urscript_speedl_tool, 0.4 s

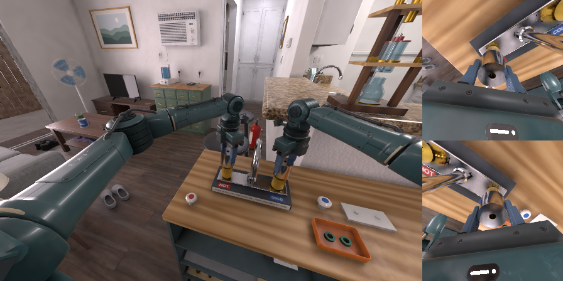R 258 349 404, -1 100 1, 89 0 46, 53. L 66 350 466, 0 100 -1, 46 -1 -89, 53. Base. Camera 495, 0 51 86, 100 0 0

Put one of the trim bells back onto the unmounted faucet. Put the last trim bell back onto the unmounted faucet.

speedl(in_tool([0.000, 0.002, 0.112, 0.00, 0.00, 0.00]), a=5) # right
rq_move(155) # right
speedl(in_tool([0.002, 0.000, 0.112, 0.00, 0.00, 0.00]), a=5) # left
rq_move(155) # left
set_base([0.000, 0.000, 0.000])
